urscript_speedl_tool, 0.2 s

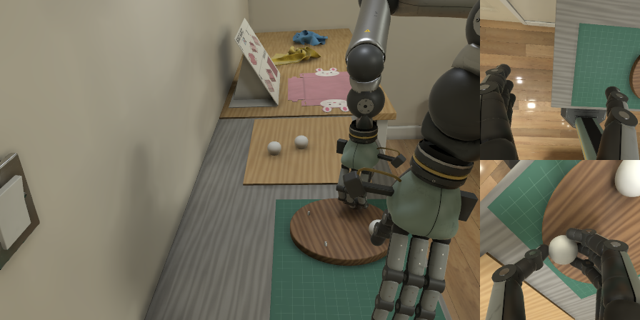R 237 568 894, -1 100 0, -59 -1 -81, 35, tips 0 -23 144, 23 17 144, 0 30 147, -23 20 145. L 160 396 442, -26 97 4, 11 -1 99, 126, tips 0 76 145, 23 -74 147, 0 -74 147, -23 -74 147. Base. Camera 617, -3 45 89, 100 7 0

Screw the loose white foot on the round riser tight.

speedl(in_tool([0.009, 0.004, 0.000, -0.01, -0.01, 2.21]), a=5) # right
rq_move(215) # right
set_thumb([0.000, 0.000, 0.000]) # right
set_index([0.000, -0.005, 0.000]) # right
set_middle([0.000, 0.000, 0.000]) # right
set_ring([0.000, 0.000, 0.000]) # right
speedl(in_tool([0.000, 0.000, 0.000, 0.00, 0.00, 0.00]), a=5) # left
rq_move(0) # left
set_thumb([0.000, 0.000, 0.000]) # left
set_index([0.000, 0.000, 0.000]) # left
set_middle([0.000, 0.000, 0.000]) # left
set_ring([0.000, 0.000, 0.000]) # left
set_base([0.000, 0.000, 0.00])
